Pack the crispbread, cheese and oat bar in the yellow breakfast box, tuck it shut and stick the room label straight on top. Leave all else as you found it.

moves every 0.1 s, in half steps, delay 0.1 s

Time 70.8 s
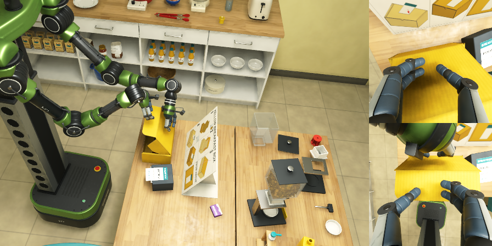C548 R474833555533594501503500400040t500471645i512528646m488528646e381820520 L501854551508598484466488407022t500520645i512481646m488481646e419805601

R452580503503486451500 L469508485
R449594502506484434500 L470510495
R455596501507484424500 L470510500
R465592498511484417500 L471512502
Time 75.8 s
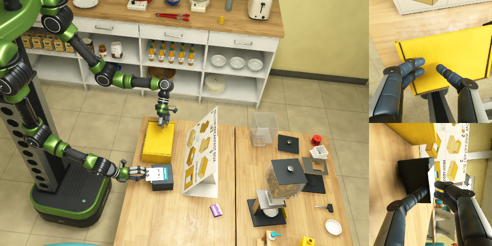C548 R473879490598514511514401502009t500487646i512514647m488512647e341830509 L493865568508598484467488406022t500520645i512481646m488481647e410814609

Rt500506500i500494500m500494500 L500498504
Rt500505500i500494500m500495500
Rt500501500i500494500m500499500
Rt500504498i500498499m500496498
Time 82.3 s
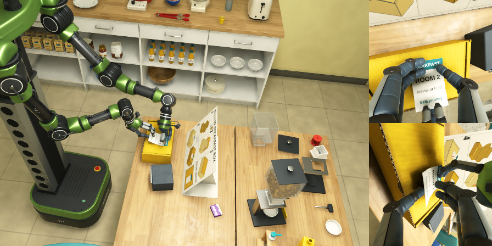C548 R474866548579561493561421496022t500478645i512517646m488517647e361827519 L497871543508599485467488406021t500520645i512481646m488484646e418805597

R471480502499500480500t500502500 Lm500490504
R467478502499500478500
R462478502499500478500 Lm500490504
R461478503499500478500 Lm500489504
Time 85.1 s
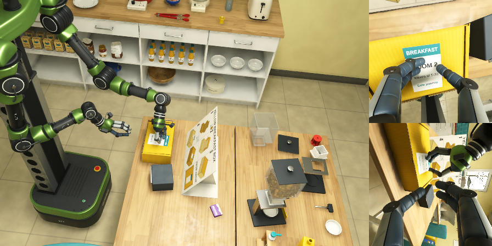C548 R443855540593535493535406497021t500480645i512518646m488518647e322828501 L489871544508599485467488406025t500520645i512481646m488475647e410812599

R494498497 Lm500508499
Lm500506500
L493500499m500504501
L488492499
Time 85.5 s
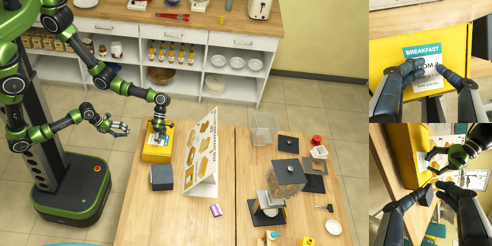C548 R442854539594535493534406497021t500480645i512518646m488518647e321828501 L489872544508599485467488406021t500520645i512481646m488483646e409812599

L475486500m500500501
L464486501m500499501
L454492504m500498500
L453504505m500498500
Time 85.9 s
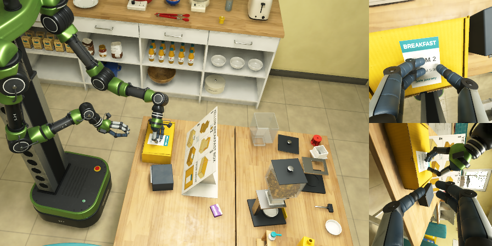C548 R442854539594535493534406497021t500480645i512518646m488518647e321828501 L484870544508599485467488406021t500520645i512481646m488483647e405815601

L462514504m500498500
L477520503
L489516501
hold
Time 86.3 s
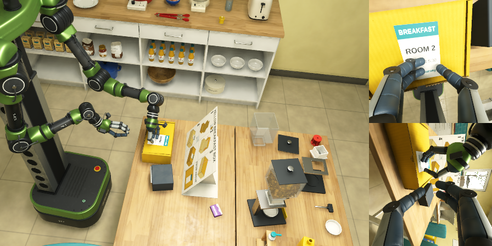C548 R442854539594535493534406497021t500480645i512518646m488518647e321828501 L480872544508598484467488406021t500520645i512481646m488482646e401818602

hold
R498500501 Lm500498501
hold
Lm500497502
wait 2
L494492501m500496503
L495474503
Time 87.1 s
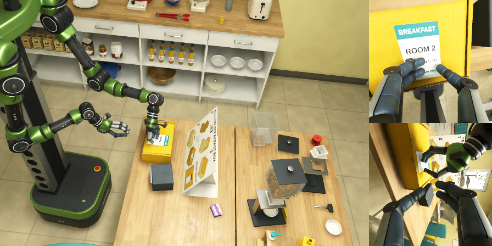C548 R442855539594535493534406497021t500480645i512518646m488518647e321828501 L479872544508599485467488406021t500520645i512481646m488482646e401818602

L493450517
L492428536m500499500
L485420569m500502499
L481418596
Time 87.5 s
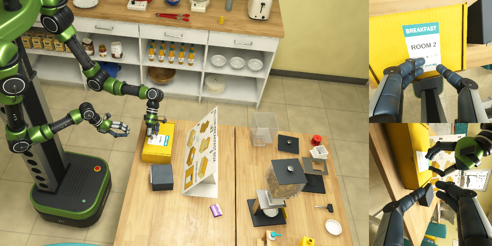C548 R442855539594535493534406497021t500480645i512518646m488518647e321828501 L478862549508598484467488406023t500520645i512481646m488479648e399819604

L477420614
L476422621
L476428617
L479436606
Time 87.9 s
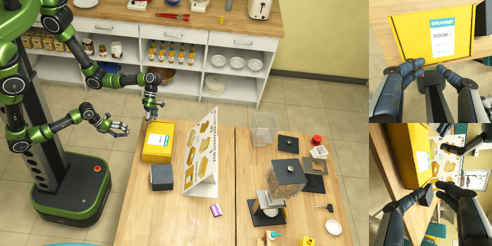C548 R442855539594535493534406497021t500480645i512518646m488518647e321828501 L475849568508598484467487406022t500520645i512481646m488481647e395822611

L483450584
L487462561
L490476537
L494488519
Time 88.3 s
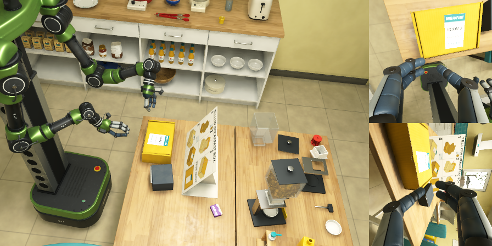C548 R442855539594535493534406497021t500480645i512518646m488518647e321828501 L472843580508598484467488406022t500520645i512481646m488481647e394823615

hold
hold
hold
hold
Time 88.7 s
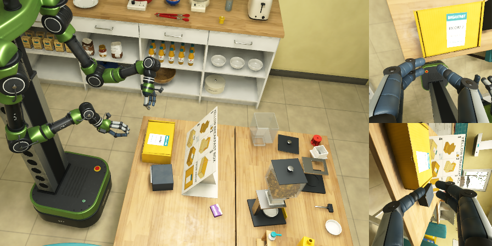C548 R442855539594535493534406497021t500480645i512518646m488518647e321828501 L472842580508598484467488406022t500520645i512481646m488481647e395823615

hold
hold
hold
hold
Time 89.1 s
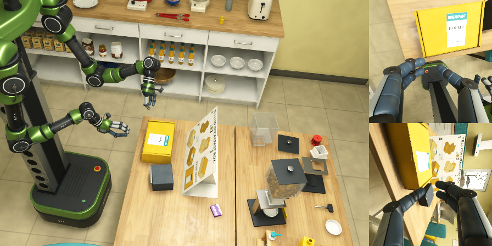C548 R442855539594535493534406497021t500480645i512518646m488518647e321828501 L472842580508599485467488406022t500520645i512481646m488481647e395823615

hold
hold
hold
hold
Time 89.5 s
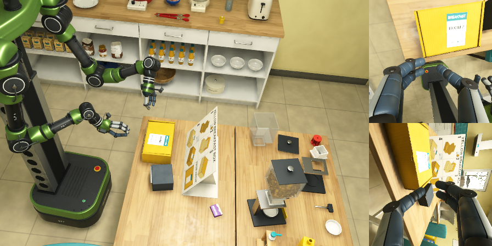C548 R442855539594535493534406497021t500480645i512518646m488518647e321828501 L472842580508599485467488406022t500520645i512481646m488481647e395823615

done
